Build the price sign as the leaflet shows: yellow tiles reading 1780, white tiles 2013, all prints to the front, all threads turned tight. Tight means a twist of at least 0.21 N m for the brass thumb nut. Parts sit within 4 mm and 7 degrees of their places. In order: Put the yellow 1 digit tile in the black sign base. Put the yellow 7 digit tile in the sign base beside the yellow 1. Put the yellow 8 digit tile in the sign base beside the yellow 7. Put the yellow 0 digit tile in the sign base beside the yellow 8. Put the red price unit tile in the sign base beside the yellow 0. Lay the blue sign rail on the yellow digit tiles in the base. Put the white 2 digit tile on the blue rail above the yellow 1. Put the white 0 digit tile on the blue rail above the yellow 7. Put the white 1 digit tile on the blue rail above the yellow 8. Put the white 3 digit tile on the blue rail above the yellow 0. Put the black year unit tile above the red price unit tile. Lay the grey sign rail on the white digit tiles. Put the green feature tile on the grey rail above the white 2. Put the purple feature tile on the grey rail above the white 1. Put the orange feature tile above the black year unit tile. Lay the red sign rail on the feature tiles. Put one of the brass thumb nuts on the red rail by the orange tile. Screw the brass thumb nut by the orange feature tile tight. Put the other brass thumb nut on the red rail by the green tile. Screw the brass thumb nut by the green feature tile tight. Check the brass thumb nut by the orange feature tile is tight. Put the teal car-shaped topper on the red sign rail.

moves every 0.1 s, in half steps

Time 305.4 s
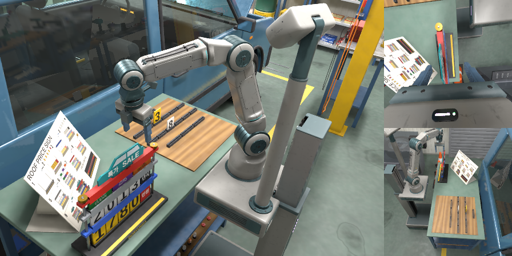C534 R475660471508599515584501446080e546597502

R558486525
R538492518
R518496508
hold
R500502500
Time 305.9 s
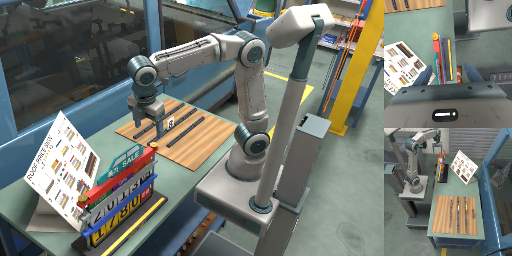C534 R482659474508599515584501446080e555593505

hold
hold
hold
hold
hold
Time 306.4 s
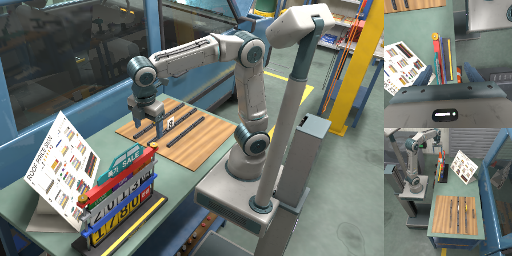C534 R482659474508599515584501446080e555593505

hold
hold
hold
hold
hold
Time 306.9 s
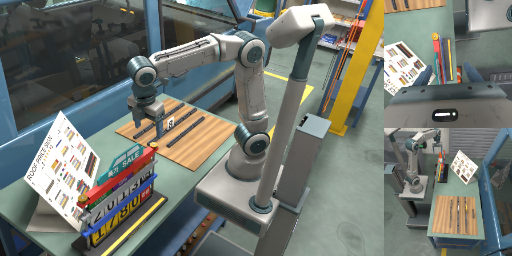C534 R482659474508599515584501446080e555593505

done
